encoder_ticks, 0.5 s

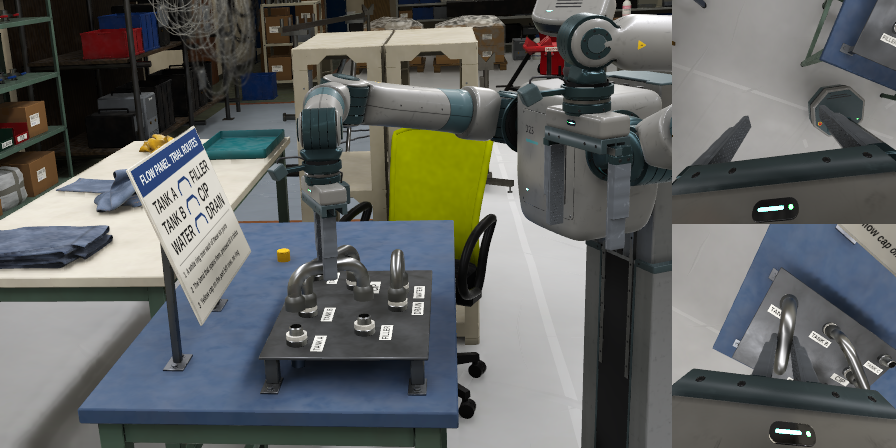R joints 102 0 -96 68 -77 89 71, 653 97 192, 0 0 -100, -7 -100 0, 24. L joints 2 117 12 107 120 -95 20, 423 531 349, 0 0 -100, 0 -100 0, 128. Torso joints 698. Base. Camera 1170 1549 725, -33 -90 -28, -93 36 -5
3210,2045,961,2821,1173,3063,2861,24,2074,3384,2184,3261,3417,972,2279,128,698,0,0,2048

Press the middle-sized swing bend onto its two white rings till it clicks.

3198,2046,955,2826,1165,3050,2878,0,2074,3383,2184,3261,3416,971,2279,128,698,0,0,2048
